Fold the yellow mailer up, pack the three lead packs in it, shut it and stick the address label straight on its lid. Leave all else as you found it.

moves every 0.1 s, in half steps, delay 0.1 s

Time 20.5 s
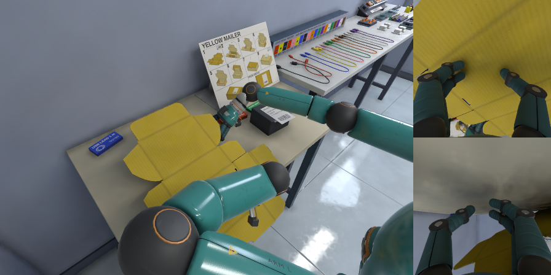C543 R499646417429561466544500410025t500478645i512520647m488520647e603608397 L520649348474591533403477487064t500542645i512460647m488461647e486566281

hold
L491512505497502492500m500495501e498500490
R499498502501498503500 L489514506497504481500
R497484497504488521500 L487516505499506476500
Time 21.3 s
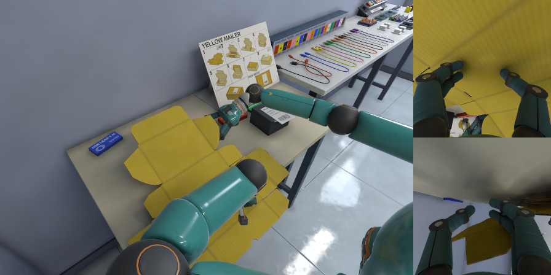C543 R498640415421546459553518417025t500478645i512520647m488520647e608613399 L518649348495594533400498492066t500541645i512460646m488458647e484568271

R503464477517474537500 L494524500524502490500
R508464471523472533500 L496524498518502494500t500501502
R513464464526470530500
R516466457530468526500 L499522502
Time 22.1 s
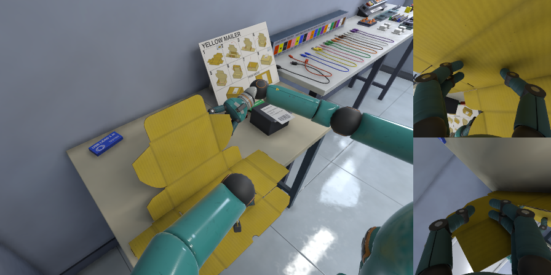C543 R504623399428530437560572465024t500478645i512520647m488519646e612615402 L518649349504589546400507495066t500542646i512459646m488459646e482572261

R522496438542464518500m500503501
R523506434543466516500
R525512430544470514500
R522522438541476511500m500503500
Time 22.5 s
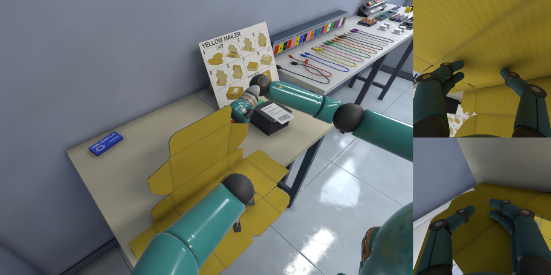C543 R510622384441543432553584508025t500478645i512520647m488520647e613613403 L518649349504589546400507495066t500542646i512460646m488459646e482572261

R518528447537480509500 Lt500500501
R512530460529484508500 Lt500499500
R510530470524486506500
R509530473519488506500
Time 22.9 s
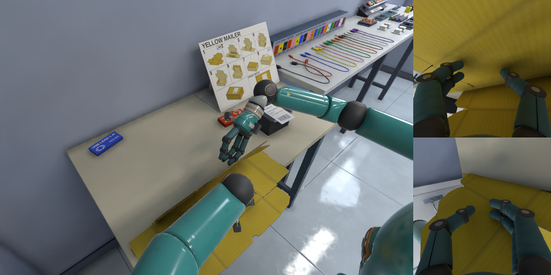C543 R514627372448558438543581540025t500478645i512520647m488521647e616613405 L518649349504589546400507495066t500542646i512459646m488459646e482572261

R508532475517488505500
R504524484510492502500m500504502
R501514492m500506503
Rm500507503
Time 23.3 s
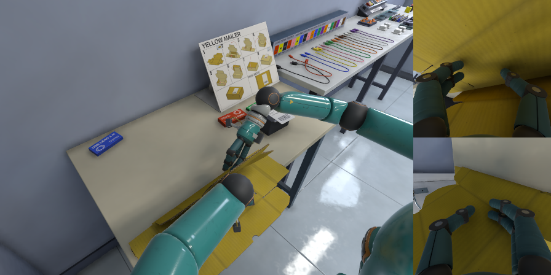C543 R516632368450564442536577554023t500478645i512520647m488517645e617613405 L518649349505589546400508495066t500542645i512459646m488459646e482572261

Rm500508503
Rm500509503
Rm500509504
Rm500510504
Rm500511504 Lt500498501
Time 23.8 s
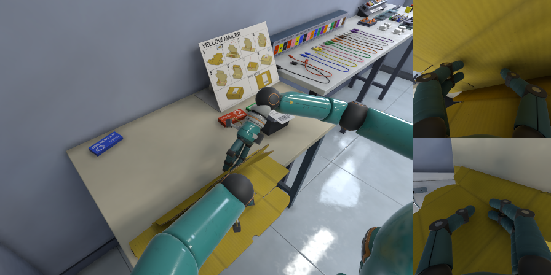C543 R516632368450564442536576554024t500478645i512520647m488517645e617613405 L518649349505589546400508495066t500542645i512459646m488459646e482572261

hold
R497504503494502498500t500496500i500504500m500516503
R488480530475514492500t500487500i500513500m500526501
R477458562454526485500t500483500i500517500m500533499
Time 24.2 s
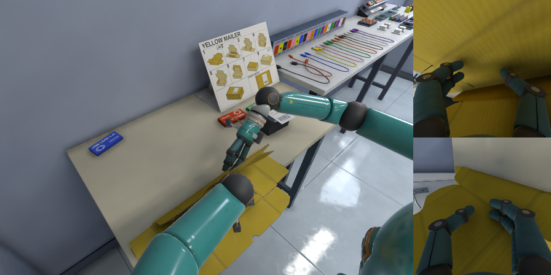C543 R516631368450563440537578550029t500476645i512523647m488522647e617613405 L518649349504588546400507495066t500542646i512459647m488459646e482572261

R468454582443530485500m500529498 Lt500499500
R465466589439532485500m500519497
R461498579442536483500m500509498
R461526568448542479500m500501499
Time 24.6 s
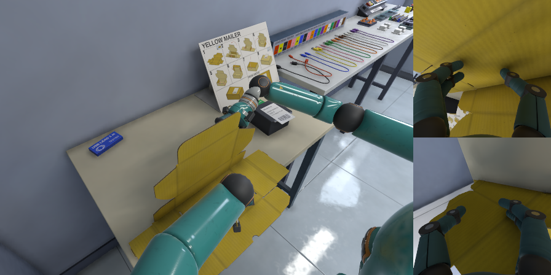C543 R509622386441541431553584505067t500461645i512537647m488554646e613613403 L518649349504589546400507495066t500542646i512459646m488459646e482572261

R476536568458540476500m500496500
R502530574468534478500m500490501 Li500499502
R532516580479526483500m500487501
R557506582490518483500m500488501
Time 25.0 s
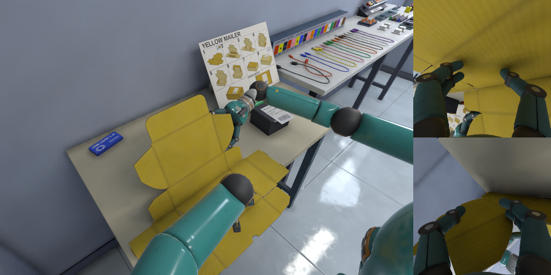C543 R506628401429532437562570466065t500461645i512538647m488549646e612616401 L518649349505589546400508495066t500542646i512459647m488459646e482572261

R568506571493518475500m500492501
R567508552490522466500
R559510520489528452500 Lt500498500
R549514492489532443500m500499500
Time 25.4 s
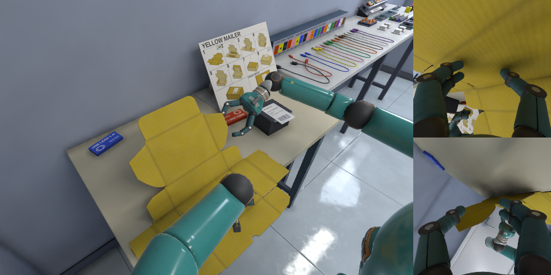C543 R519629413428541445568557453061t500461645i512538647m488539647e625614408 L518649349505589546400508495066t500542646i512459647m488459646e482572261

R540516477488534441500
R538516477489534439500
R538516477489534439500 Li500499501
R535514478489532443500
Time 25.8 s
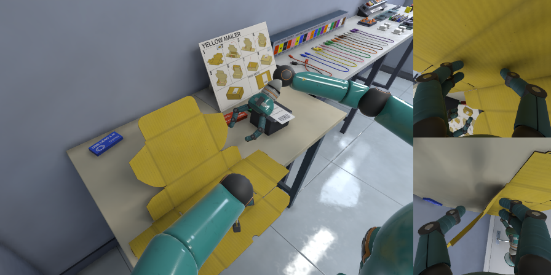C543 R531633409442569458570516430061t500461645i512538647m488538647e635605413 L518649349505588546400508496066t500542645i512459647m488459646e482572261

R521510487493520465500
hold
hold
R497500503498500499500
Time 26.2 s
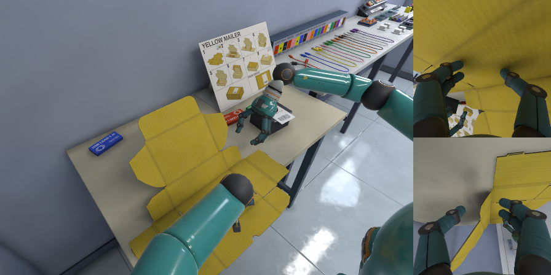C543 R535635406453579461562499422061t500461645i512538647m488538647e634598413 L518649349505589546400508495066t500542645i512459646m488459646e482572261

hold
hold
R517506459505504493500 L486498498489488500500
R535508415512510488500e540468508 L472476495477474497500e507476514
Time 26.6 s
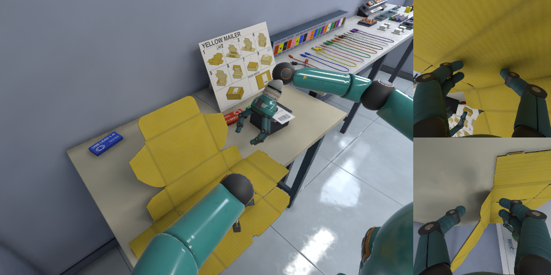C543 R535635406453579461562498422061t500461645i512538647m488538647e634598413 L518649349505589546400508495066t500542645i512459646m488459646e482572261

R545508397517512485500 L461472495470464494500e509470525
R543508397517512485500 L456486491464458494500t500501500i500501499
R533510395521508487500 L450498490459454494500i500501499
R522512394524504490500 L450504490462456493500i500501499
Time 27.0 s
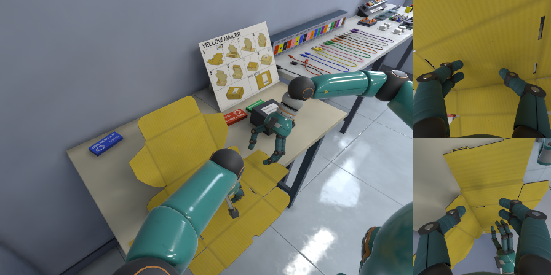C543 R545637383460588476555502416061t500461645i512538647m488538647e641591414 L509646346499598522407507465065t500540645i512459647m488459646e484567266

R510512392530502495500 L462512493470464494500t500501500
R501512388535498499500 L474522494477474497500
R493512387539496501500 L484528496487488499500
R489512385540494503500 L494530498
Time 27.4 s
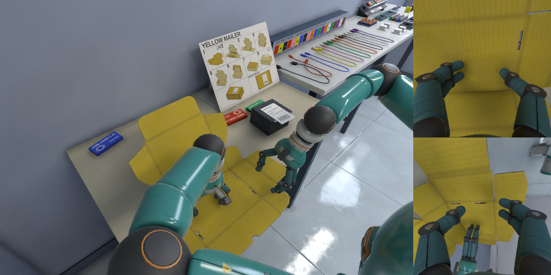C543 R547640360462592498555521419061t500461645i512538647m488538647e628583410 L501649344500600501418500443065t500541645i512460646m488459646e484567275

R489514387540494503500 L498520499
R488520398538494503500e376470403 Lm500500501
R491540429527496503500 Li500499501e502498505
R490556466513498501500
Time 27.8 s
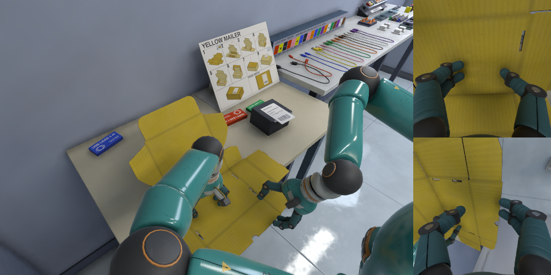C543 R544644337459588523558545432061t500461645i512538647m488538647e600577393 L501650345501600501418501443064t500541645i512460646m488460646e484568276

R487554499504498500500
R481542520
R471520533 Li500498501m500500501
R468498536498500499500 Li500498502
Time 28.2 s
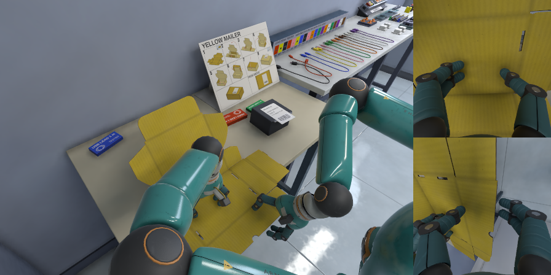C543 R541654338459587526558547434061t500461645i512538647m488538647e593582387 L501650345501600501418501443064t500541645i512460646m488460646e484567276

R478472526493500495500
R488454512489500491500 Lt500501501m500499502
R488446514485500485500e522472514
R483448521478500480500m500498500e525476517
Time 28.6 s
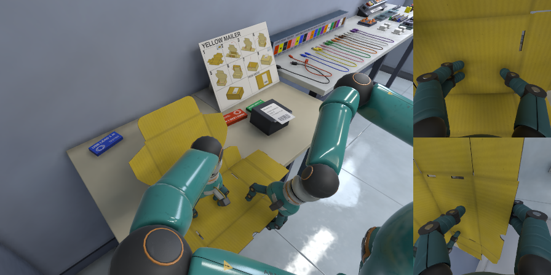C543 R537648342463591521560541431062t500461645i512540647m488540647e597580391 L501650345501600501418502443064t500541646i512461647m488460647e484567276

R472452530474500478500i500498500m500497500 Lt500501500i500497501
R468460536476500479500i500497500
R463472541479500483500m500496499
R461482542483500489500m500495499
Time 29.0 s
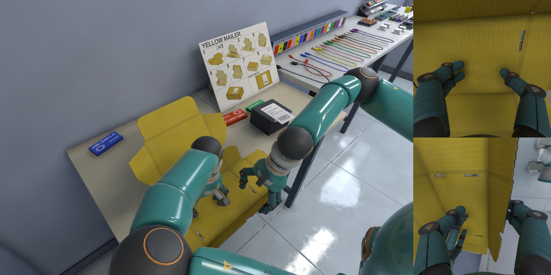C543 R532639348478597505565519426063t500461645i512541647m488541647e601578394 L501650345501600502418502443064t500541646i512460647m488460647e484567276

R460496544487502490500i500495499m500494499 Li500497501
R462506545489502491500i500494499m500493499 Li500496501m500499500
R463520543491500490500
R466528540491500490500i500493499m500493499 Lm500499500
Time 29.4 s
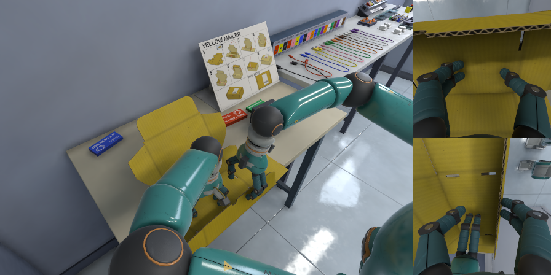C543 R524638357485599495566506425063t500461645i512541647m488540646e600582393 L501650345501600502418502442065t500541646i512460647m488460647e484567276

R478522526 L500518496m500499500
Ri500493499
Ri500493500m500496500 L500518496497500503500m500499500
Ri500493500 Lt500501499i500496500
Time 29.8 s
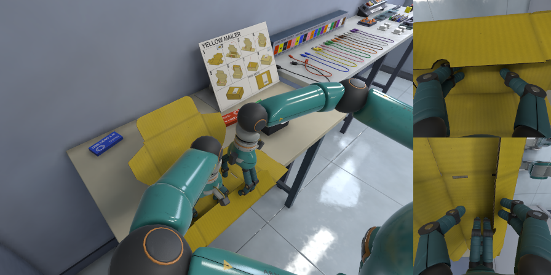C543 R521641361489599492566501425061t500461645i512540646m488537646e597585392 L501650345501600502418502442065t500541646i512460647m488459647e484567276

Ri500493500
Rm500497500
Ri500492499m500498500 Lt500501500
hold
R500500500 Lt500501501i500497502
R511478489507500505500i500492500m500499501
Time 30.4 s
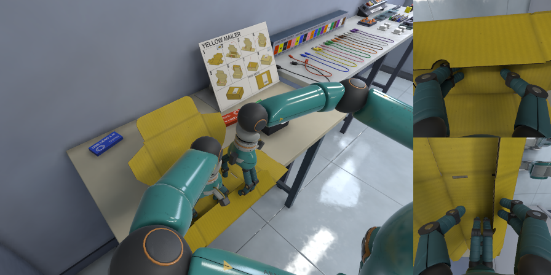C543 R521641361489599492566501425060t500461645i512539646m488536646e597585392 L501650345501600502419502442066t500542645i512459646m488459646e484567276

R521454476510500508500 Lm500500501
R522438472510500508500m500501500
R518436477508500508500i500496500m500502500
R510462487505500504500i500499500 Li500496501
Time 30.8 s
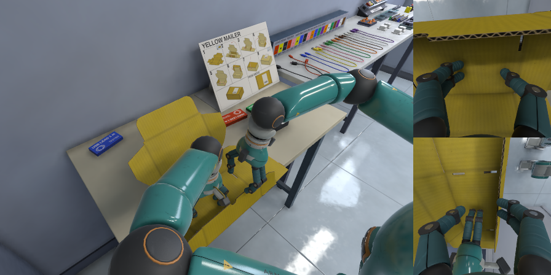C543 R525630356483599497566509425057t500461645i512533647m488536647e600579393 L501650345501600501419502442065t500542646i512460647m488459647e484567276

R503488497i500504500
Ri500506500
hold
hold
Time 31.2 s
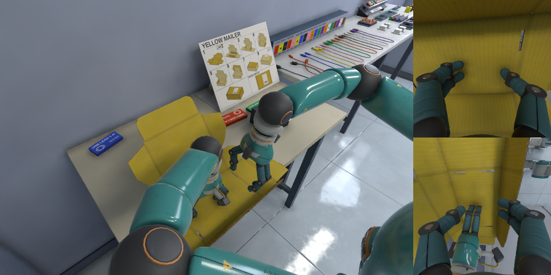C543 R526627355482598499565511425059t500461645i512536647m488537647e601575393 L501650345501600501419502442065t500542646i512460647m488459647e484567276

hold
R517504501488512497500t500504500i500496500m500496500
R534504501476526496500t500505500i500495500m500495500 Lt500500501
R540504502471530497500t500505500i500495500m500495500 Lt500501500
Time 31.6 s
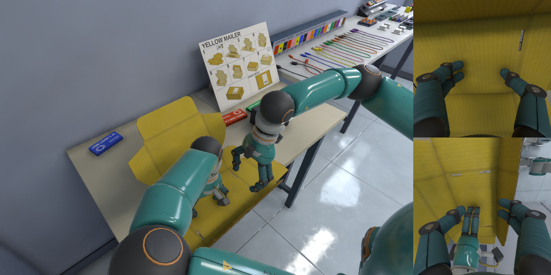C543 R529627355483598494561506421056t500462645i512536647m488536647e602576394 L501650345501600502419502442065t500542646i512459647m488459647e484567276

R540504502471530497500t500505500i500495500m500495500
R540504502469530496500t500505500i500495500m500495500 Lt500501500
R540504502469530496500t500505500i500495500m500494500 Lt500501500
R540504502471530497500t500505500i500495500m500494500 Lt500501500
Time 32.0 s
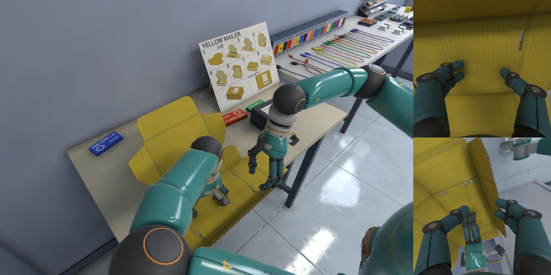C543 R538628355482595476540485410045t500468645i512530647m488530647e612581402 L501650345501600502419502442065t500542646i512460646m488459647e484567276

R540504502471530497500t500505500i500495500m500494500e559518531 Lt500500501
R541504500469530496500t500505500i500495500m500494500e562516528 Lt500499500
R541506500471528497500t500505500i500495500m500494500 Lt500499500m500501500e500504506
R540506502471528497500t500505500i500495500m500494500 Lt500500499
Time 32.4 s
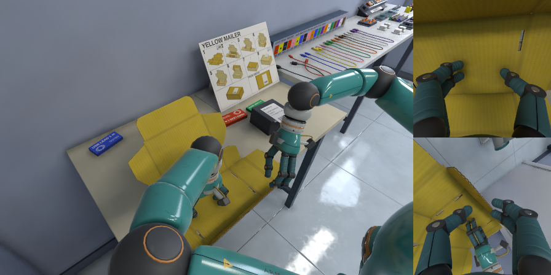C543 R547628354477589460519464409032t500475645i512524647m488523647e625585409 L501650345501600501419502442065t500542646i512459647m488459647e484567276

R540506502469530496500t500505500i500495500m500494500
R540504502469530496500t500505500i500495500m500494500
R541510500469530496500t500505500i500495500m500494500
R537516500469528496500t500505500i500495500m500494500 Lt500500501
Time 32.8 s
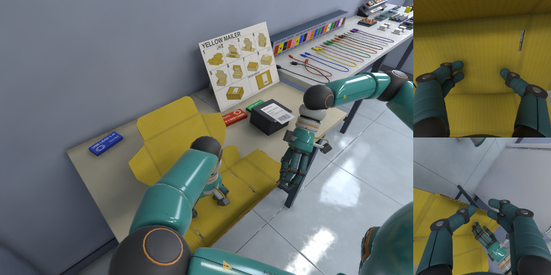C543 R556629354468579447497444417019t500481645i512518647m488516647e640591414 L501650345501600502419502442065t500542645i512460646m488459646e484567276

R534526501469526496500t500505500i500495500m500494500 Lm500501501
R532538502468524493500t500505500i500495500m500494499
R529548503466524492500t500505500i500495500m500494499
R522560505466522492500t500505500i500495500m500494500
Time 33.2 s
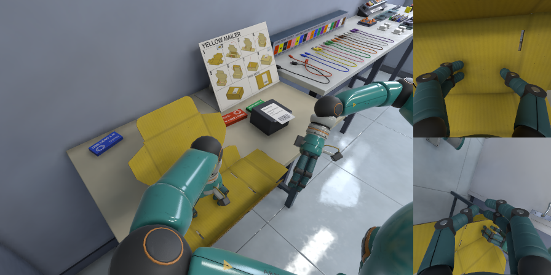C543 R564635354460567437479427435007t500487645i512513647m488509647e656598415 L501650345501600501419502442065t500542646i512460646m488459647e484567276

R515564506468518493500t500505500i500495500m500496500
R487546521480510496500t500505500i500495500
R458522534t500501500i500499500
R442506541498502499500t500506497i500494497m500494497
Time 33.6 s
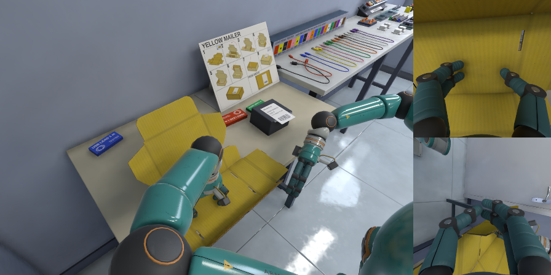C543 R565645356455556431470417453000t500492645i512508647m488504647e663608414 L501650345501600501419502442065t500542646i512460646m488459647e484567276

R441496538501504498500t500514492i500488494m500488494
R440492529503510499500t500522487i500482491m500482490e460490503 Li500496502
R436492519502520501500t500516492i500489495m500487494e462486502
R435492501500528500500t500508496i500495498m500493497e467482501
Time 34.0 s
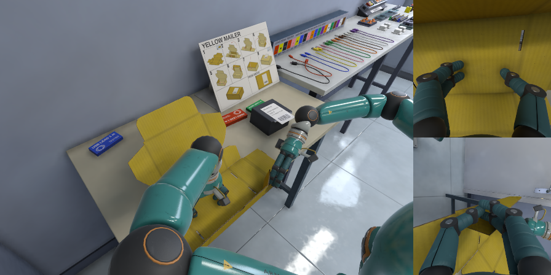C543 R551645364451556433467417455000t500497643i512502644m488501645e653609414 L501650345501600502419502442065t500542646i512460647m488459647e484567276

R434494486500530500500t500501499i500501500m500499499 Li500495501m500501500
R440500468500524500500t500497501i500503501m500502501
R449508455500516500500
R465516444t500499500
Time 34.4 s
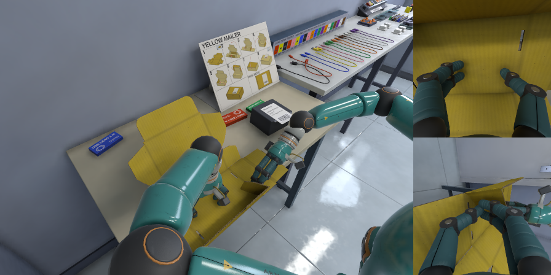C543 R537644360440556443459417462000t500494644i512503644m488503646e645605414 L501650345501600501419502442065t500542646i512460647m488460647e484567276

R481520442 Lt500500499
R492514462
hold
hold
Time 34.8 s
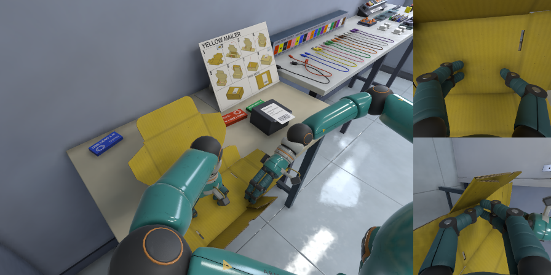C543 R533647351438556444458417463000t500494644i512504645m488503646e637604413 L501650345502600501418502442065t500542645i512460647m488459647e484567276

hold
Ri500500501 Lt500500501
Rt500501500m500499499
hold
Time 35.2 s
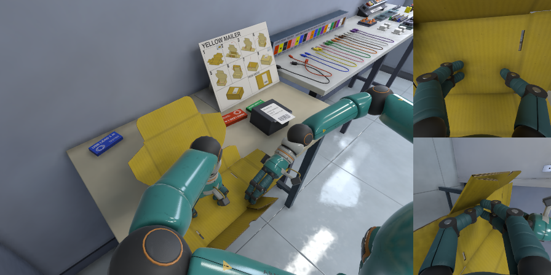C543 R533647351438556444458417463000t500494644i512504646m488503646e636604413 L501650345502600502419502442065t500542645i512460647m488459647e484567276

hold
Rm500499500 Li500495501m500502500
R489502521t500501500
R470502561
R467500590500502500500
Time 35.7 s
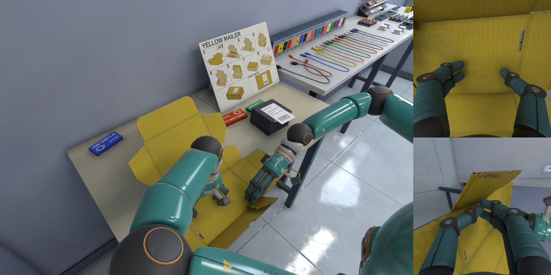C543 R533647352439556444458417463000t500494644i512505646m488503646e637604413 L501650345501600501419502442065t500541646i512460647m488459647e484567276

R483502599500504500500
R505500597503506499500
R532498596504508495500
R549496592509510489500
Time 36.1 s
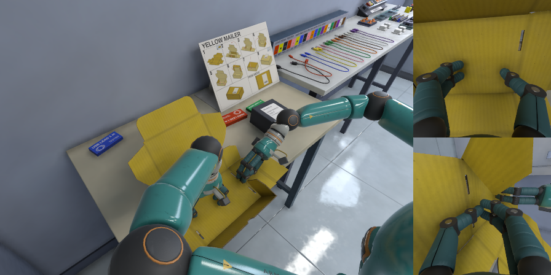C543 R529647373437556446457417463000t500494644i512505646m488503646e639609413 L501650345501600501418502442065t500541646i512459646m488459647e484567276

R554494589514510482500
R531492587514508482500
R491494589509506489500
R455498583505502493500
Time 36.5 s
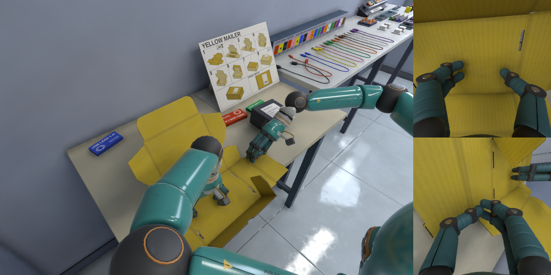C543 R539646393440567456446426460000t500494644i512505646m488503646e648602415 L501650345501600501419502442065t500542646i512460646m488459646e484567276

R437498580
R427498556495502507500 Lt500500499
R422500515485502520500
R448508479484502522500
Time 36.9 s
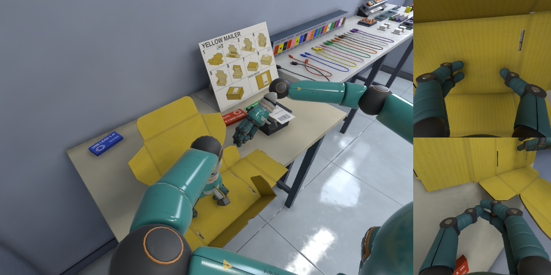C543 R527645409440567456446426460000t500494644i512505646m488503646e633604412 L501650345501600501418502442065t500541645i512459646m488459646e484567276

R492512456489502515500
R525508445 Lt500500501
R535502441498500504500
R529496436499496502500
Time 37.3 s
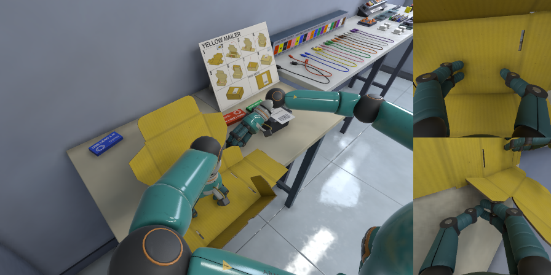C543 R523646401433557452454417467000t500494644i512505646m488503646e634610412 L501650345502600502418502442065t500542645i512460646m488459646e484567276

R518492436500492500500
R501490435500490500500
R484492435500488500500 Lm500503501
R467498439500488500500
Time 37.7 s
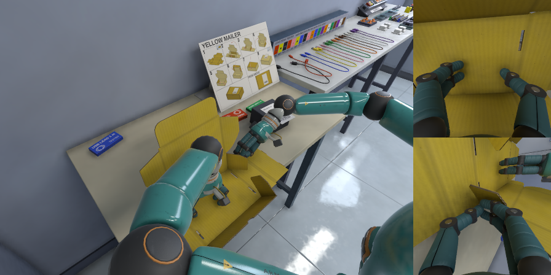C543 R527644387435556449456417465000t500494644i512504646m488503646e639609413 L501650345501600501418502442065t500541646i512460646m488459646e484567276

R454506449500492500500 Li500494502
R444512464
R437518480
R448518494
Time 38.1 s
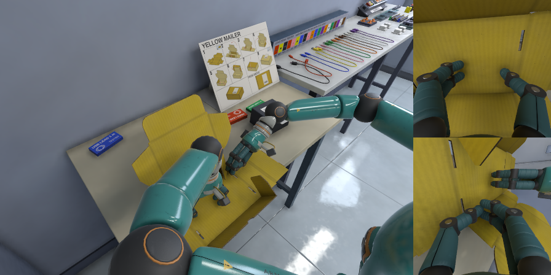C543 R520645376438556445459417463000t500494644i512504646m488502646e629609411 L501650345501600501418502442065t500542646i512460647m488460647e484567276

R476510501 Li500494501
R495502502500500500500 Lt500501500
hold
hold
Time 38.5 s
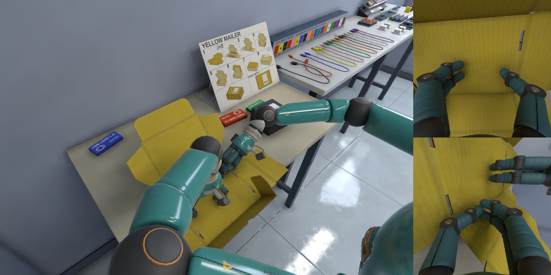C543 R512647374438556445459417463000t500494644i512504646m488503646e622611408 L501650345501600502418502442065t500541646i512460647m488460647e484567276

R499502502 Lm500502500
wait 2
R537496479t500499500i500502500m500501500
R576488462t500491501i500510501m500510501
R593482485500504500500t500482501i500518500m500518500
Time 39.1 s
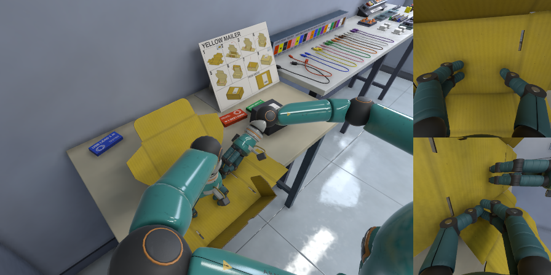C543 R515647372438556445459417463000t500494644i512505646m488503646e625610409 L501650345502600501418502442065t500541646i512459647m488459647e484567276

R593480517500510500500t500481501i500519500m500520500 Lm500503500
R592482538498512499500m500515500
R593488547498510499500
R596496544501510498500 Li500494501
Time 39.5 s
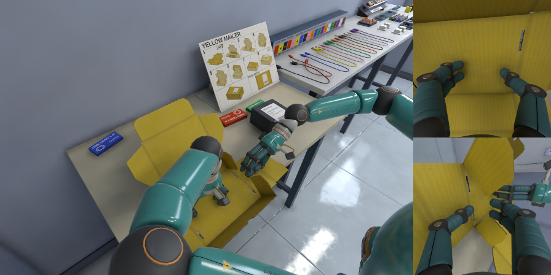C543 R536642374435556449456417465031t500475646i512523646m488522646e647604415 L501650345501600502418502442065t500541646i512460647m488459647e484567276

R600504535501508498500
R601506529498506499500
R601508527499506497500
R602508525501508498500
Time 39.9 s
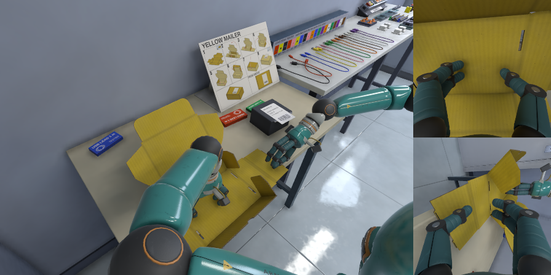C543 R558642382432556454454417468036t500473646i512526646m488526647e671600413 L501650345501600501418502442065t500542646i512460647m488460647e484567276

R598512525500508500500
R577540519 Li500493500m500502499
R551572513501502498500
R524594506 Lt500501500
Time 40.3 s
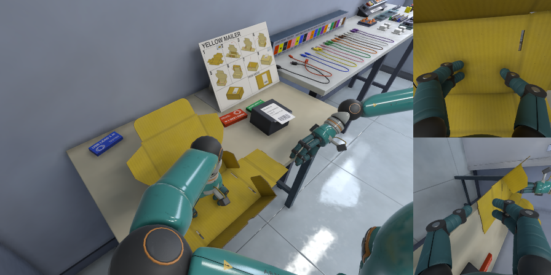C543 R579647387429557458452418470036t500473646i512526646m488526647e691595406 L501650345501600502418502442065t500542646i512460646m488460647e484567276

R504604500 Li500494501m500501500
R492606494
R484598487 Lm500501501
R459562463
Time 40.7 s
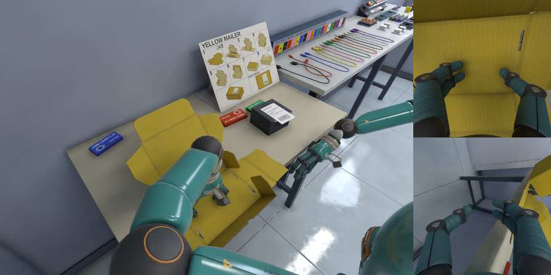C543 R581669387430557458451418470036t500473646i512526646m488526647e690606406 L501650345501600501418501442064t500541645i512459646m488461646e484567276

R433524442 Li500494502m500500501
R423498435e418492531 Li500494502
R428488438e412472530
R439482449e414460525 Lt500502500
